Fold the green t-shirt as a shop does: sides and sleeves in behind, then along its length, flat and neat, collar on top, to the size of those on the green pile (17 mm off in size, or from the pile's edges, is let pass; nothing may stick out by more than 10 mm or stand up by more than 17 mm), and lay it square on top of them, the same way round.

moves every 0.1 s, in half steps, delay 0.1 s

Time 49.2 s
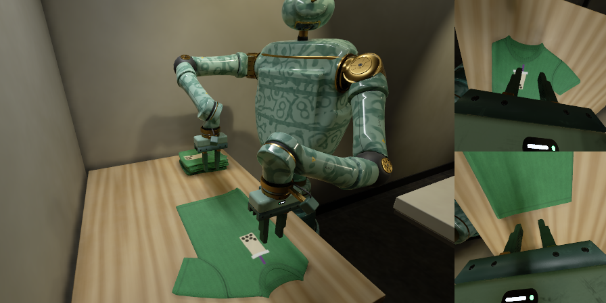C523 R485604452500600500409500459033e457519512 L526605364501600500409501459034e590571389

R500498515500504500500 L483500506500506500500 B501495515
R499500511500504500500 L485498504 B501496512
R498500509500504500500 L486500504498504501500 B501497510
R500500506 L490500503 B501498507
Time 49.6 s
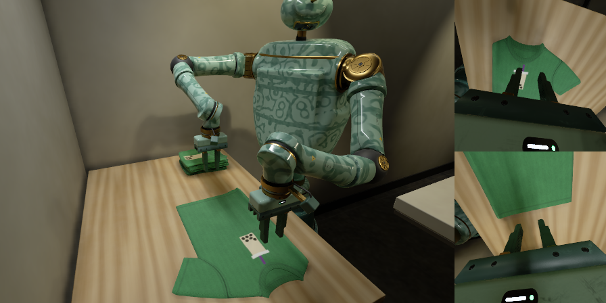C523 R485604452500600500409500458033e454519510 L526605364501600501409501458034e589570391

R501498504500502500500 B500499504
L498498501
L501498502
hold
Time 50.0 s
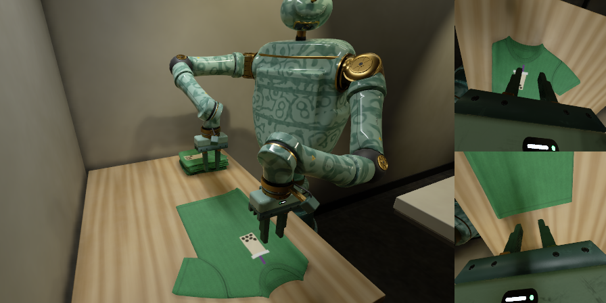C523 R486604452500600500409500458033e453519510 L526605364500600500409500458034e589570392

hold
R495504497500500500511 L495504497500500500511
R490510494 L491510496
R485518491 L484516494
R481522490 L481520490
